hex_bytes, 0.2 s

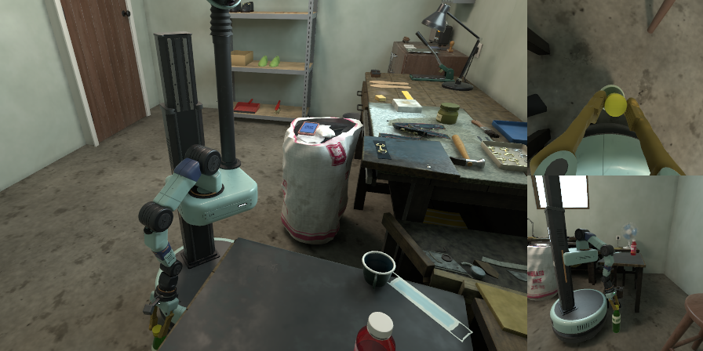R -343 948 669, -24 92 -32, -81 -1 58, 30. Camera 1167, 0 49 87, 100 0 0

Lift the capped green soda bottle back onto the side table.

800800800800800800CBC
